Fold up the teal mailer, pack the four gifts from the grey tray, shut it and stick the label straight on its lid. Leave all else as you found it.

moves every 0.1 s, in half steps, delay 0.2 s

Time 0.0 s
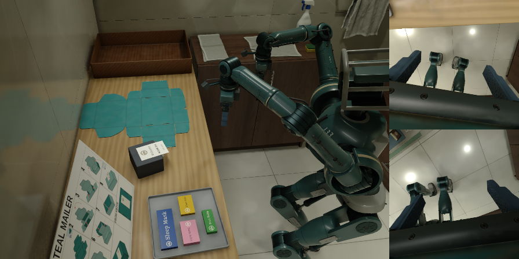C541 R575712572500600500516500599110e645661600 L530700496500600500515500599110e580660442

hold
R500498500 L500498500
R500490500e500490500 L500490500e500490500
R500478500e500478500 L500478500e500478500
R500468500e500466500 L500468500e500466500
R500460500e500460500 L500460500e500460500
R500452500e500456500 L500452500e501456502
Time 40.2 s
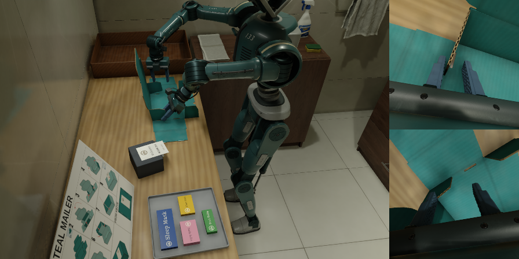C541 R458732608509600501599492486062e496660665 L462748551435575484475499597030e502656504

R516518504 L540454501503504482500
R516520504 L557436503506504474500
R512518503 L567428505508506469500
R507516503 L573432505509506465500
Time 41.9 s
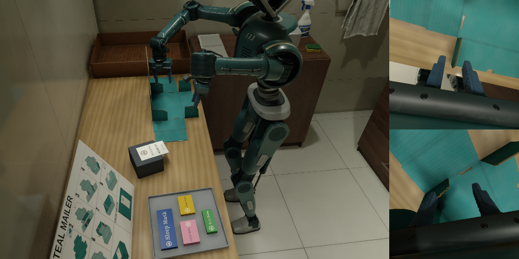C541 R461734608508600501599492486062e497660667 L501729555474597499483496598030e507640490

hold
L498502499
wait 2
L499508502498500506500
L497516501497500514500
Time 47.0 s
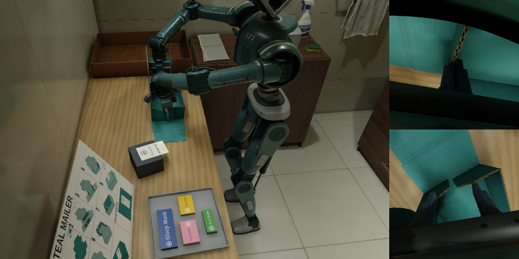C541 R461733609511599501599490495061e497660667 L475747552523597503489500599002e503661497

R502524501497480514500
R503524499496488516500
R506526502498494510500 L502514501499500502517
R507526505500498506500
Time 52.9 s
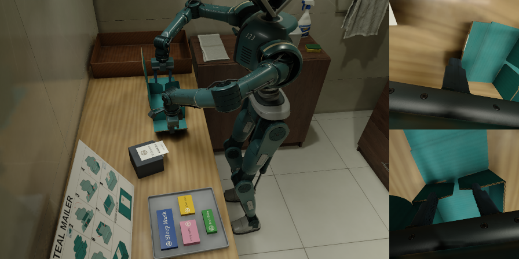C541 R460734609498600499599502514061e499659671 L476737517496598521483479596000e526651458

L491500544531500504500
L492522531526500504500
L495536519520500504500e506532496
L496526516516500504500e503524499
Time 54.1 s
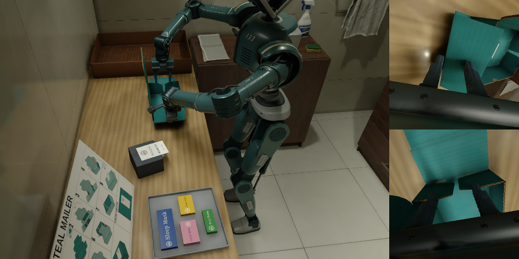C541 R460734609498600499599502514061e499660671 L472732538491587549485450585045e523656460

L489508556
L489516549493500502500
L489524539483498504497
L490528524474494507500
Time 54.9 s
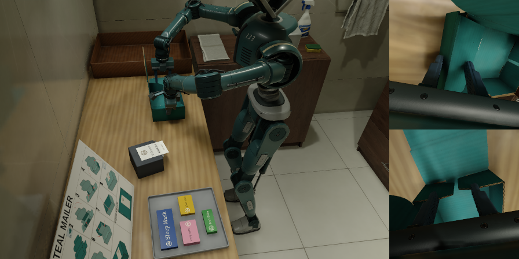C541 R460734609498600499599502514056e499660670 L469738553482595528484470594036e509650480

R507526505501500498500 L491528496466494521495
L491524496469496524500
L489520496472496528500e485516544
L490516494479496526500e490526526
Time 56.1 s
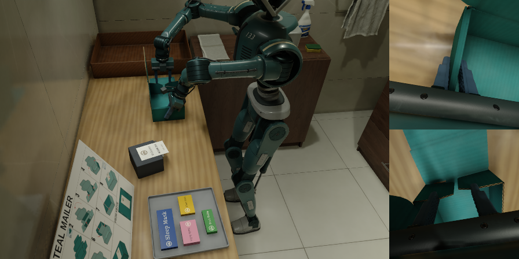C541 R460734608498600498599502514056e499659670 L467746551453588493483499599015e503651497

L502532490e501530492
L502534490497498497500e504538491
L502536490e503536488
Re499508497 L502534490
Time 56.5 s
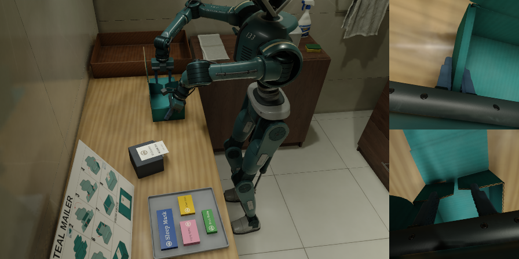C541 R460734608498600498599502514056e499660670 L467748550453588493483500599010e503654496

hold
hold
hold
R506516507 L499524491
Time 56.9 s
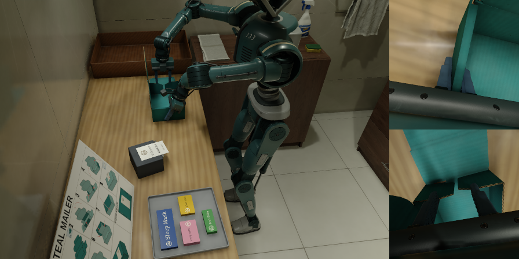C541 R460734608498600498599502514056e499659670 L467749550455589493483500599010e503655495

R506506507 L499518491
R507490505 L497510490
R506472502 L495500491
R502464501 L495496491
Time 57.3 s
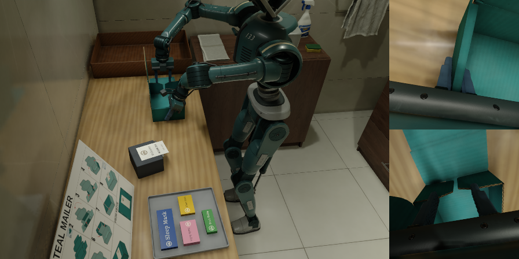C541 R461734609499600499599501514058e500659671 L467749550455589493483500599010e504655495

R499472502500496500494 L495494496499500504497
R497486512500484500500 L498494499
R497494525500470500500
R497498540500450500494
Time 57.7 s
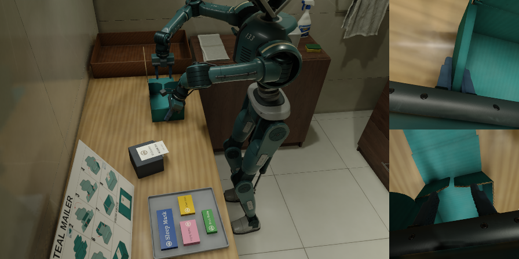C541 R461728610499600499598501519052e500657672 L467748549454589492483500599009e504654495

R495498552500434500500
R494502549500426500494 L500500500502500501497
R493508540503424499500
R491516522503424499494e504498506
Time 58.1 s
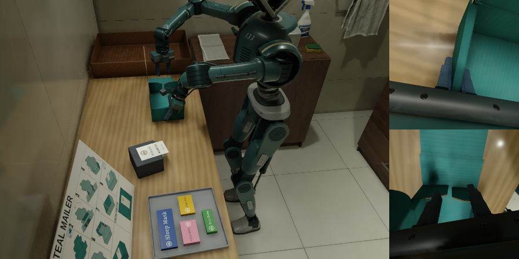C541 R460727619499600499581501558040e505657678 L466747549454588492483500599009e504654495

R491522512500424500500 L501502496
R490526505500422500494 L502500484
R490530509500424500500 L504500469
R490538520500426500494 L508500454
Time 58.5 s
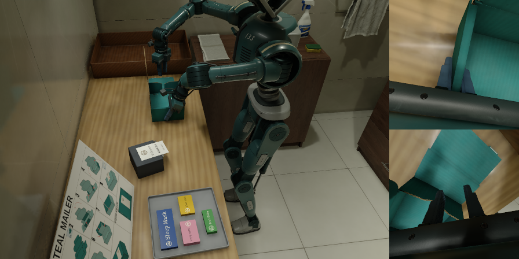C541 R458730623500600499545501589029e505657679 L467747549454588492483500599009e504654494

R489548534500430500500 L511502444
R490550541500444500494 L511502440e523500442
R492542538500462500500 L510502442e527516437
R496524522500480500494 L508502452e527516448
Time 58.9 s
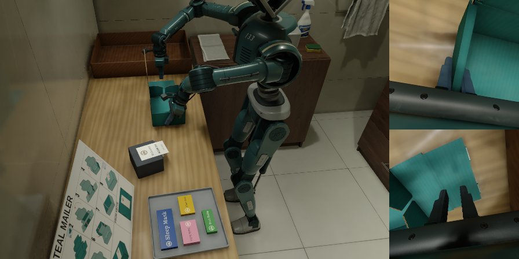C541 R456740629501600500491500600016e506661679 L469747537454588492483500599009e508653484

L506506462
R500498500499500502497 L502504479
R500498500 L501506492
R500500500500500500497
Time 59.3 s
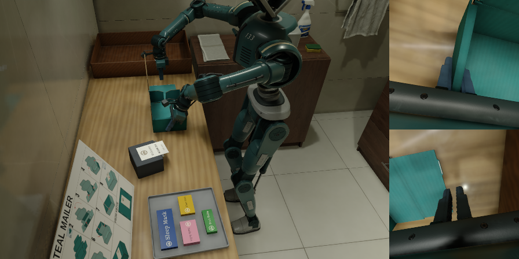C541 R455743632500600500482500598003e507662680 L470748529454589492483500599009e512655475

hold
hold
hold
R497524501500502500500
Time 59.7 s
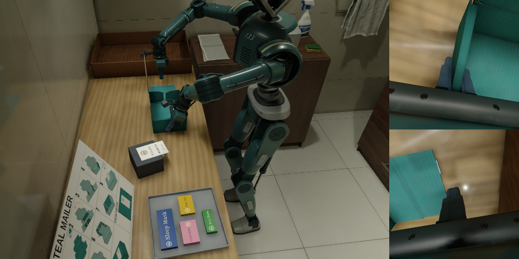C541 R455743632500600500482500598000e507662680 L470748529455589492483500599009e512655475

R495546502
R498548499
R500530496
R502514490
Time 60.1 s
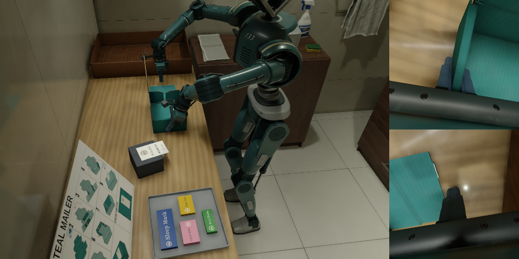C541 R455750632501600500483500599000e506665678 L470748529455589492483500599009e512655475

R501506486
R501502481
R504500480
R503500486
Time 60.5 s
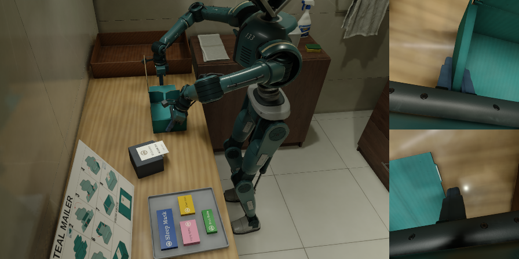C541 R455752629500600500483500599000e505666677 L470748529455589492483500599009e512655475

hold
hold
R500496494
R501492492
R501484492
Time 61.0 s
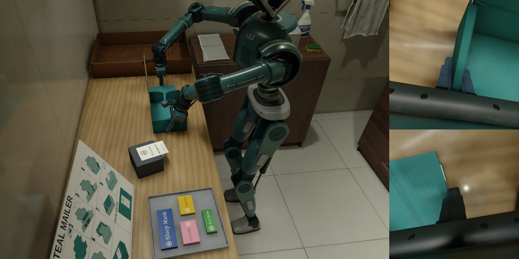C541 R456752628500600501483500599000e504666676 L470748529455589492483500599009e512655475

R502478490
R501474487494500500500
R502470484490500498500
R504466480484500498500
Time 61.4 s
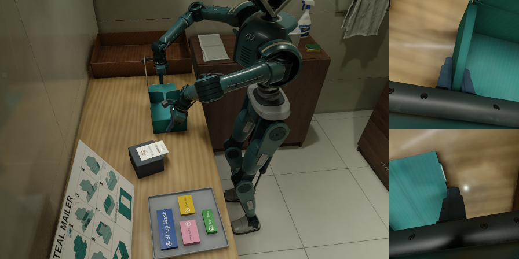C541 R456748628500600500484500599000e504665677 L470748529455589492483500598009e512655475

R506464474482500497500e508488512
R506466468478500496500e510490513
R506468464474498494500e507492509
R506472462470498495500e512500513
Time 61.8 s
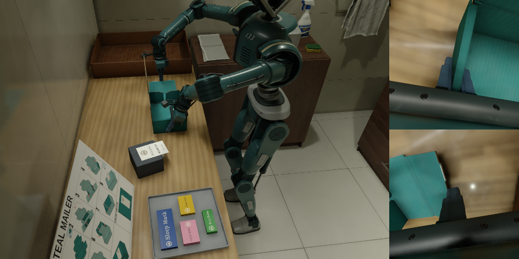C541 R456741624502599489484511598000e506662679 L470748529455589492483500598009e512655475

R508478458468500494500
R509486456468500494500
R507498460470500495500
R505518472474500496500
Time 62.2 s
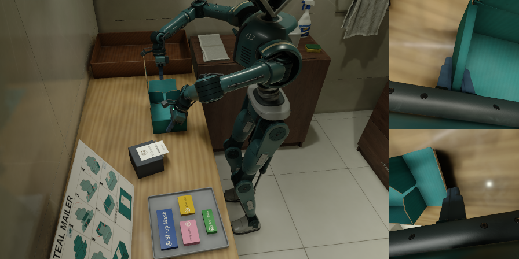C541 R458736616506595468484532593000e508663681 L470748529455589492483500598009e512655475

R503536482480500496500
R502526484484500498500
R503502482487500499519
R506478474492500499500
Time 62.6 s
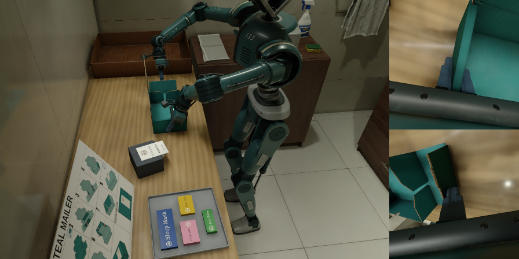C541 R458740612508589454485546587000e509668681 L470748529455589492483500599009e512655475

R508466464496500499539
R507468455
R506476451500500500525
R509486445
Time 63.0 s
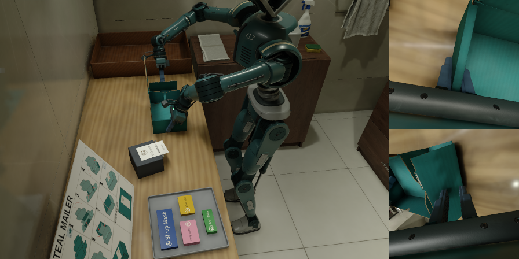C541 R460735605509587451486550586029e508667681 L470748529455589492483500599009e512655475

R509492443
R509500443e478494474
R508508447
R508516454507502505500
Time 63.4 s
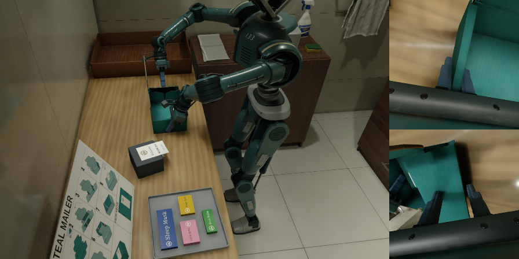C541 R461733593508587451486550585045e504667676 L470748529455589492483500599009e512655475

R504524463513504510497
R499528474522506515500
R494530487529506520493
R494530493531506525500
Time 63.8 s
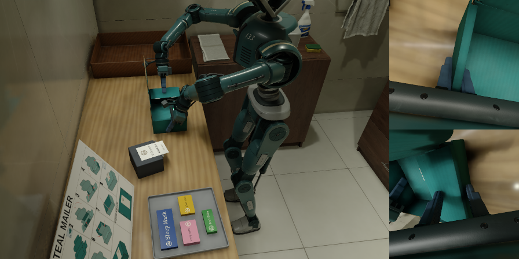C541 R462737585502591458485541590042e499666669 L470748529455589492483500599009e512655475

R493530497530508529497
R492532499527508530500 L499504504499500504500
R491528501524506531500
R490524503521504534500
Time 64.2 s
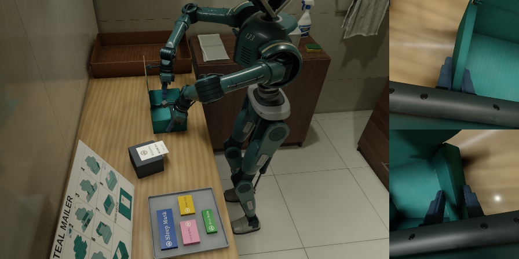C541 R461742584482596478483519597033e495663662 L470748529455589492483500599009e512655475

R488518502516504536500
R490512503511504532500
R491510505508502524493
R492508510506502513500
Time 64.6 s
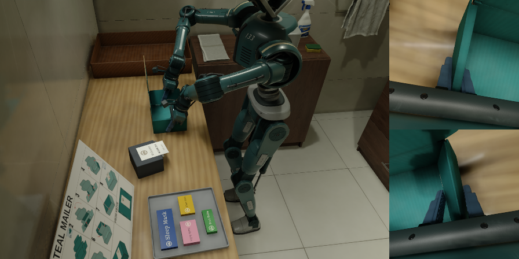C541 R460746584459591490483504599033e493665657 L470748529455589492483500599009e512655476

R494506515
R493504517502500501493
R493504517 L499504497
R494506515502502501493
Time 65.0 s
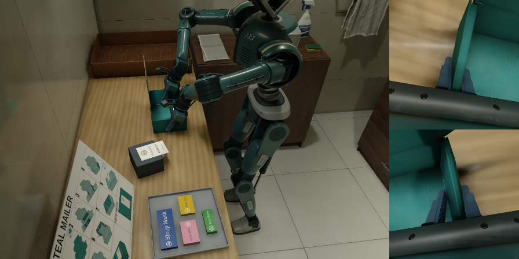C541 R459746585454588491483501599023e493666657 L470748529455589492483500599009e511655476

R497514514
R498522510503502499493
R498530510
R502534507501500498495
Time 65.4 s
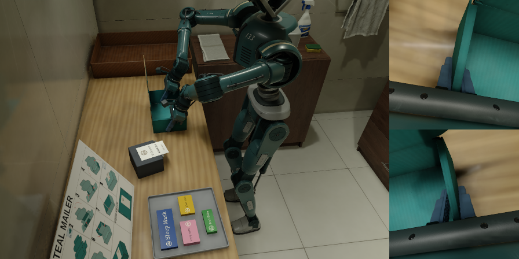C541 R459747586453588492483501599013e493666658 L470748530455589492483500598009e511655476

R502536507501500498500
R502538507
hold
hold
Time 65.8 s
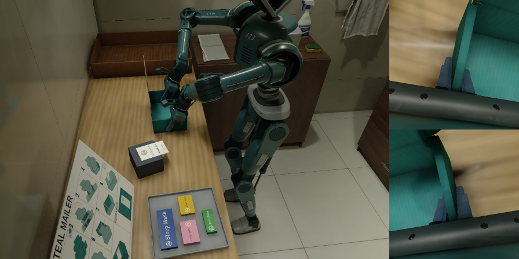C541 R459748587454588492484500599010e493666658 L470748530455589492482500598009e511655476

hold
hold
R498532506501498503500
R496534509501496503500
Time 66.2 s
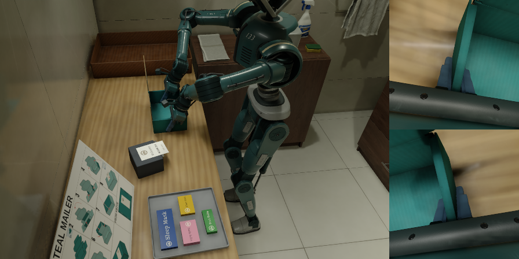C541 R459749587455589492484500599010e493667658 L470748530455589492482500598009e511655476

R494538510
R493540512500496504500
R493540512500496504500
hold
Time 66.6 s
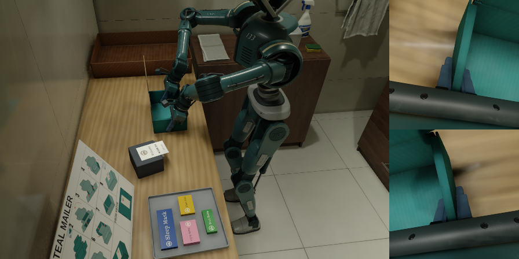C541 R459749587455589492482500598010e493667658 L470748530455589492482500598009e511655476

hold
R493534512 L495502496
R491528512 L494500498499500504500
R492514510 L494498500
R490502509 L494496500499498504500
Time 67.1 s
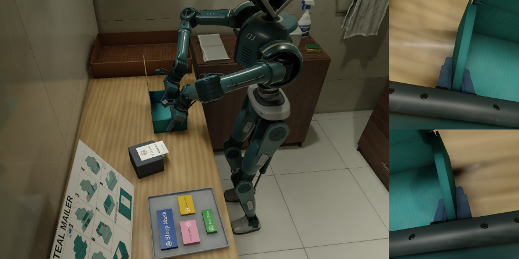C541 R459749587456589492482500598009e493667658 L471748530455589492482500598009e511655476

R489496506 L493494502
R491490505499498504516 L496494500499498504517
L498496499499498502500
hold
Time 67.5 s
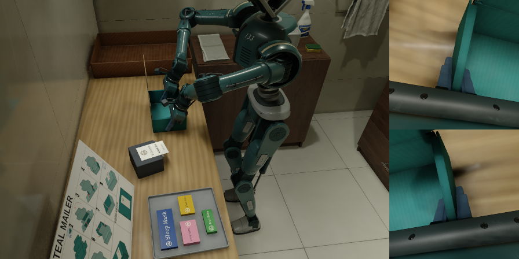C541 R458748588455589491481500598010e494666659 L469747530454588491482500598012e511655476

hold
R500498500 L502500501
R506484500501500498500 L506486502501500498500
R510464502501500496500 L512466503502500494500
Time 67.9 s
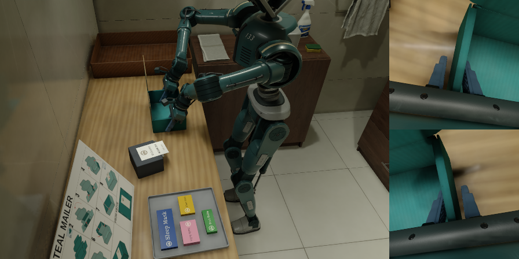C541 R458748588455589491481500598026e494666659 L470747530454588491481500598026e511655476

R520438504503500493500 L519438505501500492500
R528418507502500490504 L526418504502498490500
R532410517499506487500 L534412496505494487500
R533418532498516484500 L539420483509484482537
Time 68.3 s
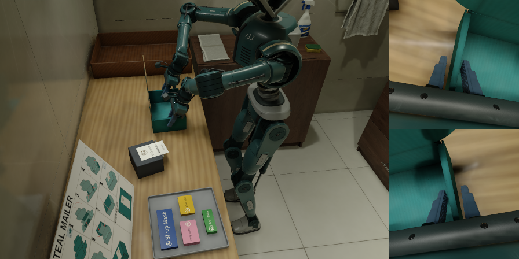C541 R461738588458590492481500598026e494661661 L472738531458590491481500598026e512650475

R532434560492534482500 L541440460514466480500
R530452583487554480500e551476574 L540462441517446479500e550482444
R521466590485568479500e552484570 L531484433515430482500e544492453
R507472580487574480500e543490554 L515498435511420487500e530502469
